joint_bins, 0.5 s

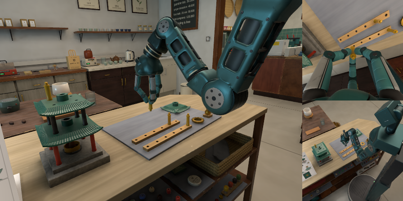R joints 28 13 125 23 -103 156, 425 -136 167, 0 0 -100, -99 -15 0, 9, tips 0 -12 152, 12 7 152, -10 6 152. Torso joints 758. Base. Camera 164 429 360, 40 -87 -30, -91 -40 -4

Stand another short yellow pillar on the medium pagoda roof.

79 179 104 129 104 141 0 128 128 128 128 128 128 128 128 128 128 128 128 128
